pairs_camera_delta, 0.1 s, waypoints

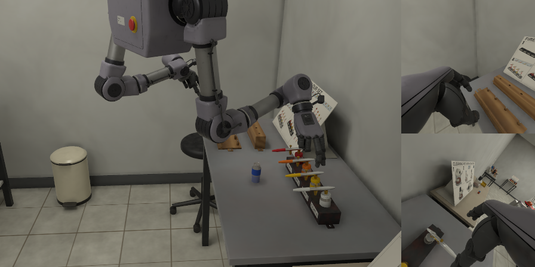R 359 66 1263, 4 90 43, 19 41 -89, 96, tips 15 -12 123, 26 104 125, 5 106 126, -11 40 66, -27 38 59. L -6 -194 1799, 46 83 33, -10 41 -91, 28, tips 15 -17 125, 23 -76 126, 5 -43 74, -11 -40 66, -27 -38 59. Base. Camera 826, 1 -91 -42

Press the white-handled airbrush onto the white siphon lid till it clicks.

done
